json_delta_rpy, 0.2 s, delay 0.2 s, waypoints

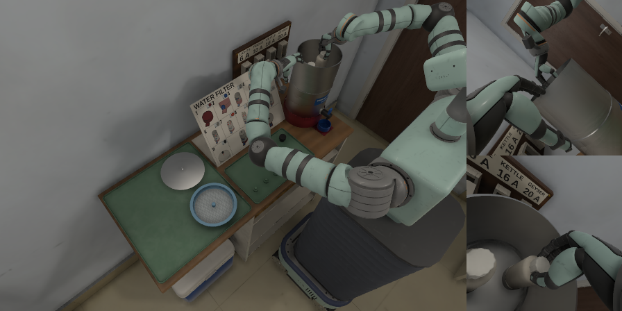R 526 -259 1120, 0 1 -100, 85 -53 -1, 23, tips 11 22 104, 18 57 105, 3 58 105. L 533 -85 1128, 2 -58 -81, -4 81 -59, 81, tips 13 10 103, 18 -84 106, 4 -90 105. Base. Camera 31 680 1870, 41 -37 -83, -67 -75 0

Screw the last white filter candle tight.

{"right": {"position": {"x": 0.8, "y": 0.4, "z": 0.3}, "rotation": {"roll": -0.7, "pitch": 0.0, "yaw": -4.5}, "grip": 0.12, "thumb": {"thumb_x": 4.0, "thumb_y": 7.0, "thumb_z": -1.0}, "index": {"index_x": -1.0, "index_y": -5.0, "index_z": -1.0}, "middle": {"middle_x": 0.0, "middle_y": -2.9, "middle_z": -0.9}}, "left": {"position": {"x": 0.1, "y": -0.7, "z": -2.8}, "rotation": {"roll": 0.8, "pitch": 0.0, "yaw": 0.0}, "grip": 0.86, "thumb": {"thumb_x": 0.0, "thumb_y": 1.0, "thumb_z": 0.0}, "index": {"index_x": -0.1, "index_y": 10.0, "index_z": 1.8}, "middle": {"middle_x": -0.8, "middle_y": -0.1, "middle_z": 0.1}}, "base": {"forward": 0.0, "left": 0.1, "turn_left": 0.0}}
